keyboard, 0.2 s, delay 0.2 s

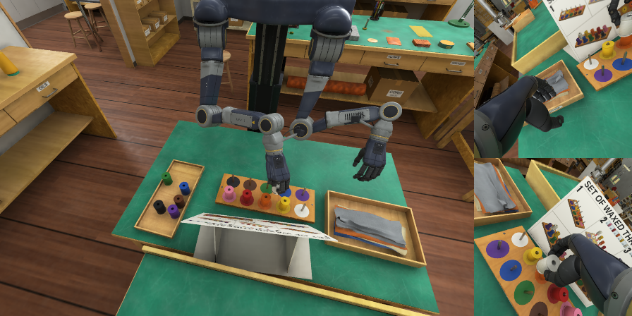R 158 694 447, 0 100 1, 25 1 -97, 30, tips 15 24 124, 23 69 125, 6 70 125, -11 43 56, -22 42 51. L 470 685 506, -12 99 2, 22 0 98, 47, tips 15 -16 124, 21 -78 125, 4 -78 125, -13 -78 122, -28 -80 109. Base. Camera 836, 0 77 64, 100 0 0

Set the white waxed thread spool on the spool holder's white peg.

R> d34 f1 s13 q1 x15 thumb -2 -1 0 middle 0 -1 -1 L> x1
